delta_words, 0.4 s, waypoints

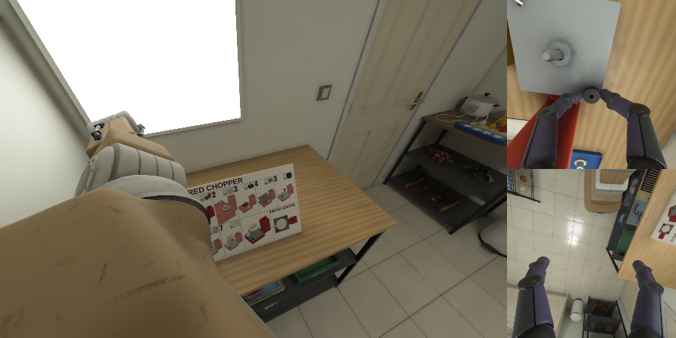R 411 163 9, 0 100 0, -54 0 84, 126, tips 0 -74 146, 0 74 147. L -414 662 531, 0 100 0, -51 0 86, 23, tips 0 20 146, 0 -20 147. Base. Head 57 40. Camera 723, 0 65 76, 100 0 0

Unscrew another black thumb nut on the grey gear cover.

R right 0 L down 1 cw 36 open 10t500505500i500495499 B500500500
